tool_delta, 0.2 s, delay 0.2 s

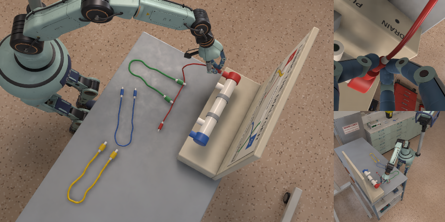R 290 1212 584, 43 87 -24, 40 6 92, 5, tips 0 -22 145, 4 1 145, -6 -1 147. Base. Camera 1393, 7 95 30, 100 -7 0

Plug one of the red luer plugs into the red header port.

R492499505500500500526t500525486i467482468m536483466 B500500500
